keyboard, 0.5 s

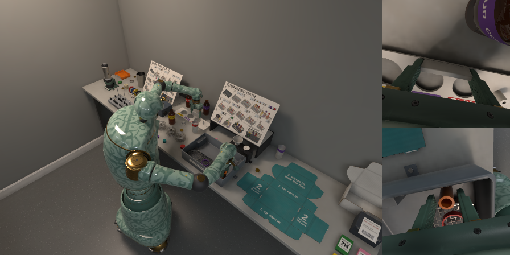R 212 1151 898, 0 100 0, -68 0 -73, 38. L 43 1176 1535, 0 100 0, 72 0 -69, 79. Base. Camera 2008, 0 65 76, 100 0 0

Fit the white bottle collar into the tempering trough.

R> a41 r79 s44 e1 L> d1 r120 x10
